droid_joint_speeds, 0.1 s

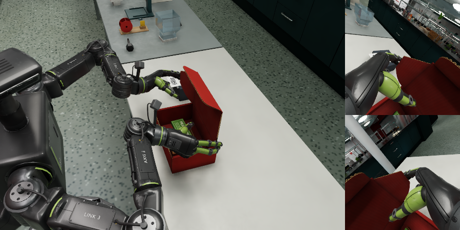R joints 94 37 -84 123 24 -103 165, 558 -129 183, 85 36 -38, 39 -92 -1, 96, tips 15 -12 123, 23 110 122, 6 108 125, -10 40 66, -22 39 60. L joints 95 38 -85 123 25 -102 164, 558 131 186, 84 -37 -39, -40 -91 -1, 96, tips 15 12 123, 23 -111 122, 6 -109 125, -10 -40 66, -21 -39 59. Torso joints 239. Base. Camera 269 -680 866, 23 68 -70, 95 -31 1

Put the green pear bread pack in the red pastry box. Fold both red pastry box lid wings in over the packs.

[-0.06, 0.32, 0.12, 0.41, 0.08, 0.49, -0.22, 0.00, 0.000, 0.000, 0.000, 0.000, 0.000, 0.000, 0.000, 0.000, 0.000, 0.000, 0.000, 0.000, 0.000, 0.000, 0.000, -0.08, 0.34, 0.11, 0.38, 0.05, 0.60, -0.23, 0.00, 0.000, 0.000, 0.000, 0.001, 0.009, 0.003, 0.011, 0.018, 0.007, 0.000, 0.000, 0.000, 0.000, 0.000, 0.000, 0.000, 0.000, 0.000, 0.00]
